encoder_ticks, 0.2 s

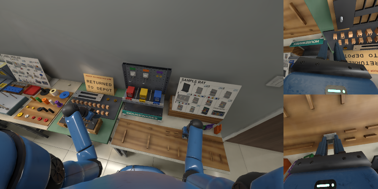R joints 18 0 88 0 -88 -10, 417 -322 34, 0 0 -100, 13 99 0, 25. L joints 34 2 115 24 -105 -57, 451 359 216, 35 -23 -91, 53 85 -1, 24. Torso joints 793. Base. Camera 106 6 925, 62 5 -78, 8 -100 0
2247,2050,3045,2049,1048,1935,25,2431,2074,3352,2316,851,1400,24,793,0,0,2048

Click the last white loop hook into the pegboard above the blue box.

2247,2047,3082,2049,1015,1935,0,2432,2074,3352,2317,851,1400,24,793,0,0,2048
